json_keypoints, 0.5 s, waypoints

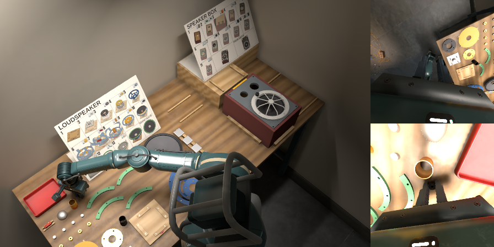R 640 -178 14, -1 0 -100, 99 -15 -1, 17. L 409 271 311, 1 0 -100, 26 -97 0, 26. Base. Camera 73 382 1430, 11 -58 -81, -98 -18 0
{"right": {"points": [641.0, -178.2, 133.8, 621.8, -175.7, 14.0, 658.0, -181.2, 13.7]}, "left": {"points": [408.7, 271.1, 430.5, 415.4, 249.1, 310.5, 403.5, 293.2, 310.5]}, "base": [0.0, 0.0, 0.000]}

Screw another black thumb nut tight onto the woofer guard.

{"right": {"points": [641.7, -178.9, 243.7, 630.8, -177.7, 123.8, 650.5, -180.8, 123.6]}, "base": [-0.2, -0.1, 0.000]}
